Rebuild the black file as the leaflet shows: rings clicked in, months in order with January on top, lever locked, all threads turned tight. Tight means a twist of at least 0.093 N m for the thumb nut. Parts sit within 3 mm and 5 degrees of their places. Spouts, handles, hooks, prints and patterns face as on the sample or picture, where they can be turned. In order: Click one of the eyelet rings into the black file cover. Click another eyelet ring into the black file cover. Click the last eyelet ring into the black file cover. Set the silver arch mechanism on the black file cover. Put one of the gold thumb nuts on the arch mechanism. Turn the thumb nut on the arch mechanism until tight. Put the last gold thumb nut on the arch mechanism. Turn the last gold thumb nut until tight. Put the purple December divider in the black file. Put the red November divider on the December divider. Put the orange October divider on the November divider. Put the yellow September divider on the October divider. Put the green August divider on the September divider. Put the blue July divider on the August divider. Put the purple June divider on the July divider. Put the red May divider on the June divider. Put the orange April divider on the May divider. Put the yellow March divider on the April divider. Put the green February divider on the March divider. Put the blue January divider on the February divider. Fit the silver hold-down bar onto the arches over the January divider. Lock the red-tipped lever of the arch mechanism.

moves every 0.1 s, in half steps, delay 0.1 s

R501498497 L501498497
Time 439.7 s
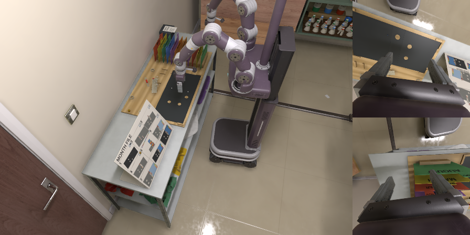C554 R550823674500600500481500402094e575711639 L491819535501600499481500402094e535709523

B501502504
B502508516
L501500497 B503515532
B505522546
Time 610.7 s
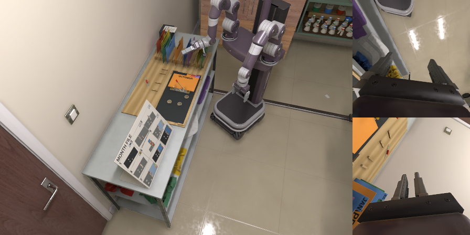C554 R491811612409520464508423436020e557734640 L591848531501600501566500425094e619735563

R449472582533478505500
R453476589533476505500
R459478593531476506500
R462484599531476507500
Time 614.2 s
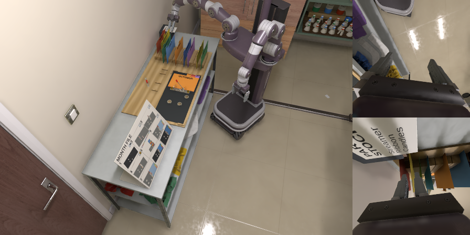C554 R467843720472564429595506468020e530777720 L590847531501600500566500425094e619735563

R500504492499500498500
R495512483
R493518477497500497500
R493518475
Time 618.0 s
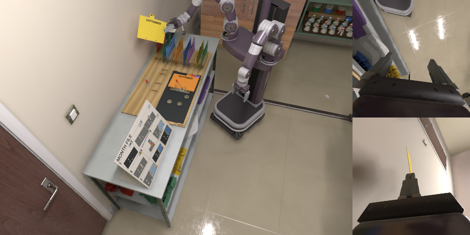C554 R464783634426501432559452435000e548727670 L590847531501600500566500425094e618735563

R558512427471518479500
R561520432469518480500
R562530436471516479500
R567538443471514479500
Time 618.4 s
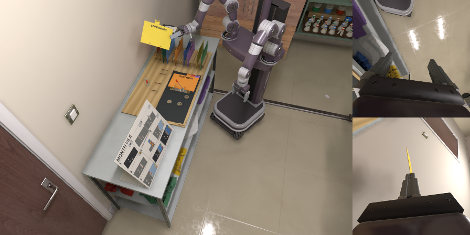C554 R475786618417499444541431440000e554725659 L591847531501600500566500425094e619735563

R571544450470514477500
R574552455469514478500
R576562459469512480500
R575574465471510479500
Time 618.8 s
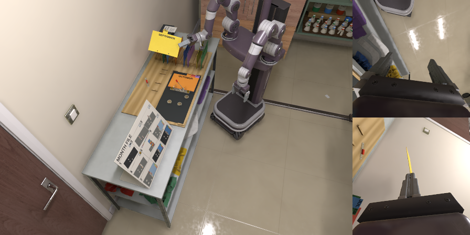C554 R490796607412502453523415453000e557728646 L590847531501600500566500425094e619735563

R573580470471510479500
R570586475473510481500
R567592478474508483500
R559598481477506486500
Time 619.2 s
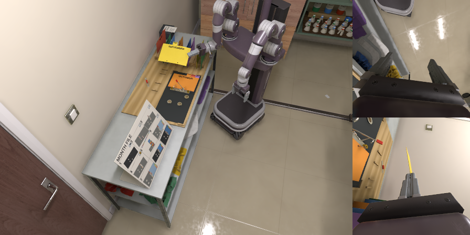C554 R505813601409506460506405471000e560740627 L590847531501600500566500425094e619735563

R549600483480504487500
R539600484485504490500
R529594485487502491500
R519580486490500495500
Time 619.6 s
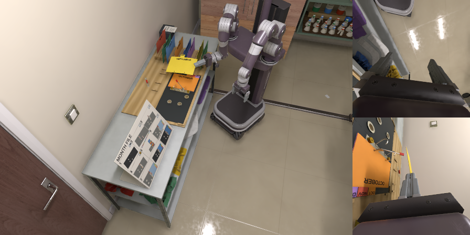C554 R516834597408509463497401485000e567761610 L591847531501600500566500425094e619735563

R511568488494500495500
R503552491497500497500
R502538491
R501520496
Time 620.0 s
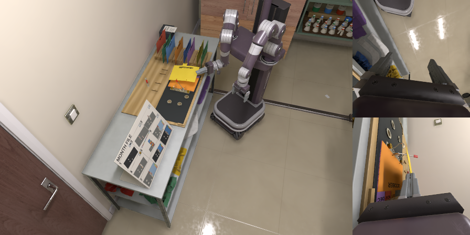C554 R518849594408509463494401491000e569776604 L591848531501600501566500425094e619735563

hold
R501500502
hold
R500498500
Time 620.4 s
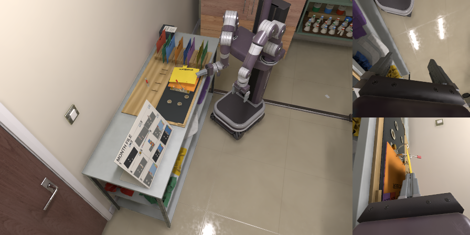C554 R518852593408509462494401491000e569779603 L591848531501600501566500425094e619735563

R494500485500502500500
R490502472
R490502472500502500500
R494502481
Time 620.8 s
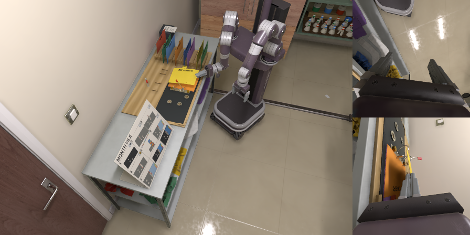C554 R517852590407509463494401491000e569779603 L591848531501600501566500425094e619735563

R498506492
R499510498
R501516502
R501518502
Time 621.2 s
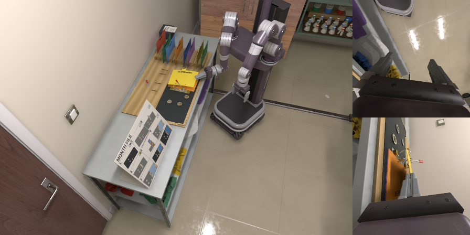C554 R516854587407509464494401491000e569780602 L591848531501600501566500425094e619735563

R502522501
R502522501
R502522501
R502520499
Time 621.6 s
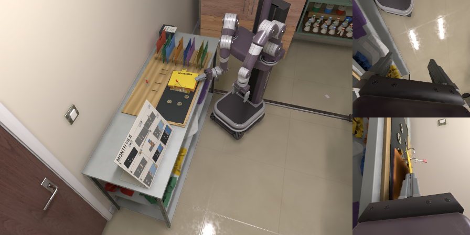C554 R516858587407509464494401491000e569785601 L591848531501600501566500425094e619735563

hold
R501502502
hold
hold
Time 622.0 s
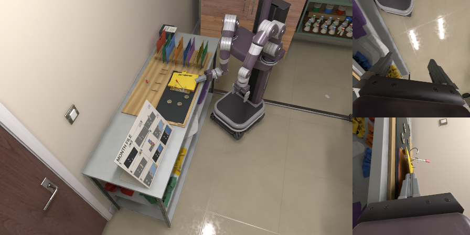C554 R517861587407509464494401491000e569787601 L591848531501600501566500425094e619735563

hold
hold
R499500504
hold
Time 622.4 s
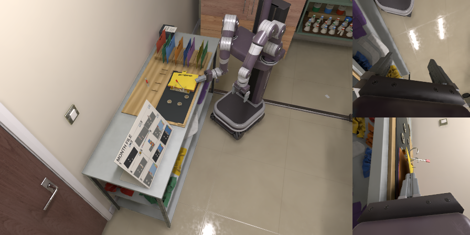C554 R516861587407509464493401491000e569787601 L591848531501600501566500425094e619735563

hold
hold
R501498502500502500510
R501498502500502500509
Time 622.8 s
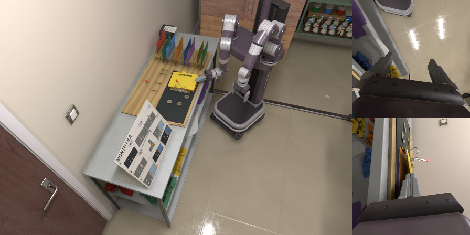C554 R516861587407510464493401491000e569788601 L591848531501600501566500425094e619735563

hold
hold
R507498504
R521498508
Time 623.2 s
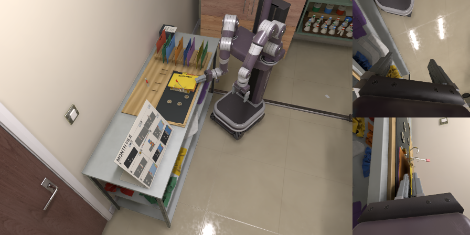C554 R516861587407510465493401491010e569787601 L591848531501600501566500425094e619735563

R537498514
R549498519
R544480516500498500500
R523446508502492501500
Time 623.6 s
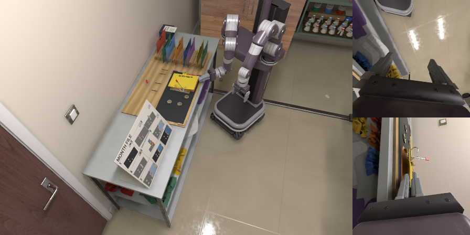C554 R525861590407510464493401491009e576788600 L591848531501600501566500425094e619735563

R498418499506488505500
R476402488509482510500
R462396484512476511500
R457396481514472513500
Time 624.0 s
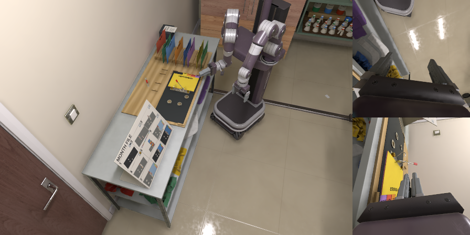C554 R523844588411509455498401485009e575774603 L591848531501600501566500425094e619735563

R456400486515470516511
R460408493514470519500
R465418500514468519500
R470426505513468517500
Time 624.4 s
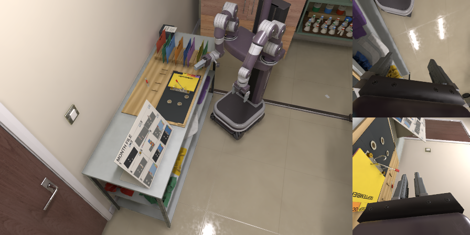C554 R515824585422506437513404475020e560754617 L591848531501600501566500425094e619735563

R477434513514470519500
R483442522514470521500
R490452530514468521500
R498458536514468521500
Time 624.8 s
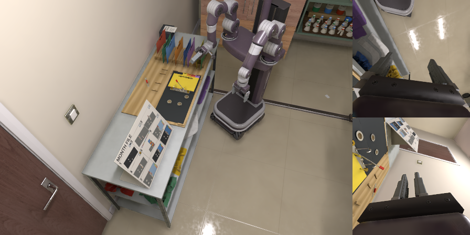C554 R510811588437504422532410470020e551742634 L591848531501600501566500425094e619735563

R505466544514470521500
R513474552514472521500
R520482561515472523500
R526488567515472523500
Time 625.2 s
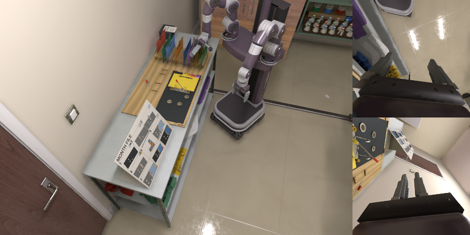C554 R511805596453504412549418470020e548735652 L590847531501600501566500425094e619735563

R533496576515474523500
R539502582516476525500
R545510589517476524500
R549516594518478526500
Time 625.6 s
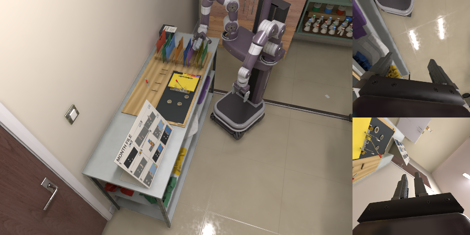C554 R519804614470508405570434473020e549732668 L590848531501600501566500425094e619735563

R552522597518482526500
R554526597517484524500
R555530594517486522500
R552534593517488524500
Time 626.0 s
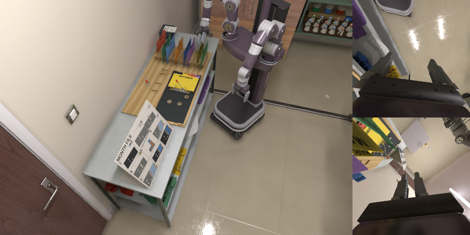C554 R530809635480516403584451475020e554732683 L590847531501600501566500425094e619735563

R550538594517490524500
R550544592517492524500
R547550590517494524500
R543554589517496524500
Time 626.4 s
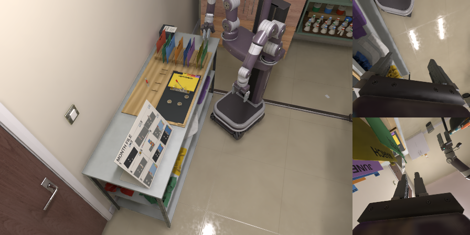C554 R541817655482523405592471475020e560736697 L590847531501600501566500425094e619735563

R537562585520500525500
R531574578520502525500
R518586561517504524500
R503596539514506521500
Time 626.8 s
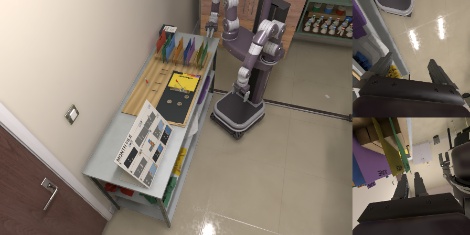C554 R547829670476530408596490472020e567744711 L591847531501600501566500425094e619735563

R491588517510506514500
R488564501506504507500
R490538495
R496514495504502499500
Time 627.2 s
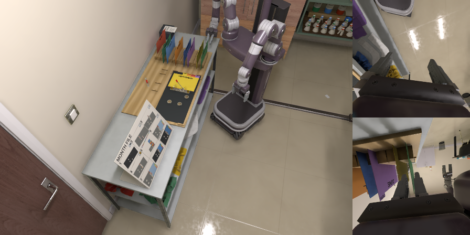C554 R546847675469533411595503469020e567758721 L590847531501600500566500425094e619735563

R499502498
hold
hold
R497502490
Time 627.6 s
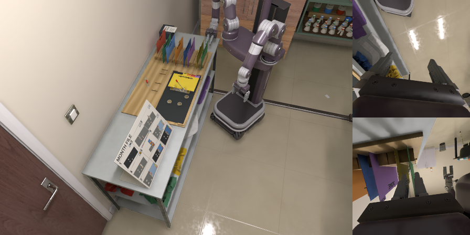C554 R546848675469534411595503468020e567759721 L591847531501600500566500425094e619735563

R496506480498500501500
R494508473
R492510471
R492508473500500500500
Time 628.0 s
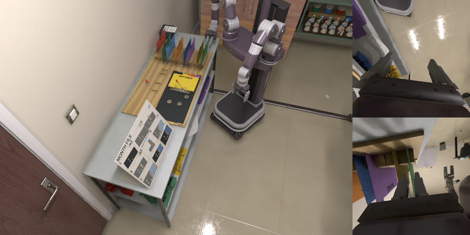C554 R545849671469534411595503468020e565761721 L591847531501600500566500425094e619735563

R494506479
hold
R501500498500500500500
hold
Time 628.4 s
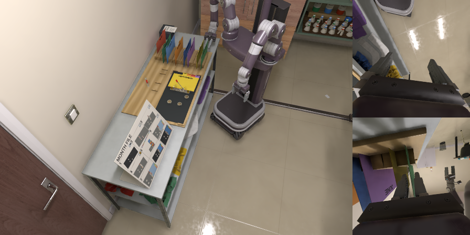C554 R544851667469533411595503468020e562762720 L590847531501600500566500425094e619735563

R502498499500500500480
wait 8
R501500498
hold
hold
R499484498
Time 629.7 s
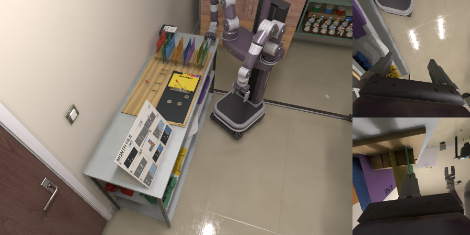C554 R544850667469533411595503468000e562762720 L591847531501600500566500425094e619735563

R499464498
R502438499
R501418498
R494404485495500497500
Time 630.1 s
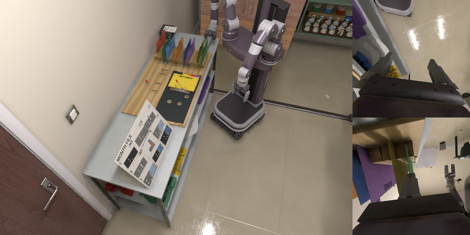C554 R544844667469534411595503468000e563755716 L590847531501600500566500425094e619735563

R483396472490500495500
R471398458485502492500
R464402450483504491500
R458406443480506489500
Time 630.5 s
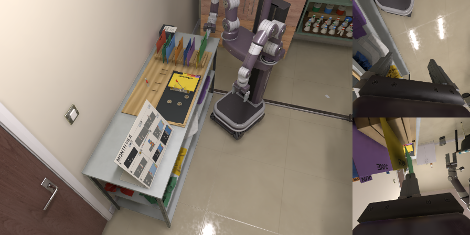C554 R540823662470531410595497468000e565738703 L591847531501600500566500425094e619735563

R455410440476506488500
R452414435474506489500
R449420432473508487500
R446426428473512485500
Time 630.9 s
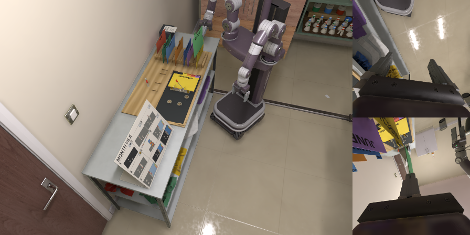C554 R531805649469521407593484466001e565728688 L591847531501600500566500425094e619735563

R443432425470514484500
R443442425470514482500
R443452425469516480500
R446464428470518482500
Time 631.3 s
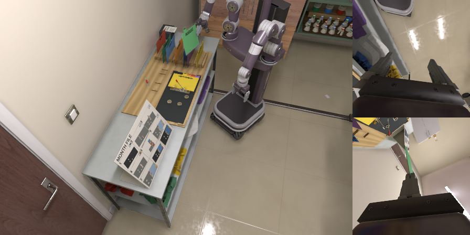C554 R518791634463507407586465463001e564724677 L591847531501600500566500425094e619735563

R451476433470520482500
R455488438472520481500
R458500443471522479500
R463510446471522479500
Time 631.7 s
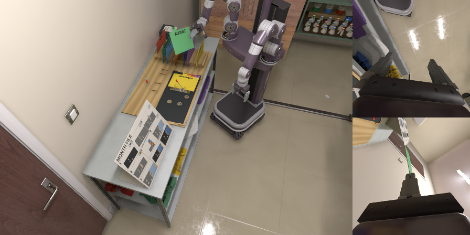C554 R507786619452495413575446462000e559725668 L590847531501600500566500425094e619735563

R471520450473524481500
R476528455475524480500
R482536459475526480500
R489544464477526480500
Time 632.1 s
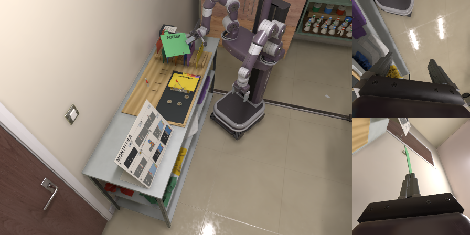C554 R500790608437487424560429463000e551731657 L590847531501600500566500425094e619735563

R497550468477526480500
R502556472478526481500
R508560477480528481500
R513566481480528481500
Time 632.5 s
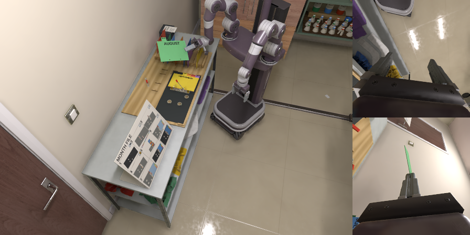C554 R498800601422485439542416466000e548740639 L590847531501600500566500425094e619735563

R518568484480528481500
R525572486482528480500
R530576489482530480500
R535580492482530480500
